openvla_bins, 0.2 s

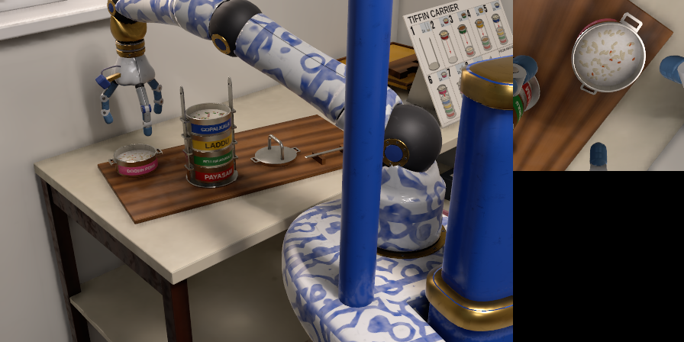R -260 -116 1455, 1 87 49, -45 -43 78, 112, tips 0 -64 147, 55 32 147, -55 32 147. Camera 1531, -3 -89 -46

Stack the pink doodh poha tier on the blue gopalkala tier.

121 149 142 128 128 128 201 128 128 128 128 128 128 128 128 128
